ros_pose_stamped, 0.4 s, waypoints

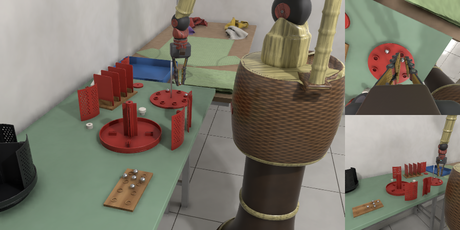R 412 -335 73, -1 1 -100, -98 -18 1, 14. Base. Camera 376 1228 699, 4 -89 -46, -100 -5 1
pose: {position: {x: 0.4122, y: -0.3345, z: 0.0734}, orientation: {x: -0.769, y: 0.639, z: 0.007, w: 0.000}}
gripper: {position: 0.0139}
base: {forward: 0.0000, left: 0.0000, turn_left: 0.000}

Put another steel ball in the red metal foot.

pose: {position: {x: 0.4136, y: -0.3368, z: 0.0501}, orientation: {x: -0.769, y: 0.639, z: 0.001, w: -0.001}}
gripper: {position: 0.0085}
base: {forward: 0.0002, left: -0.0003, turn_left: 0.000}
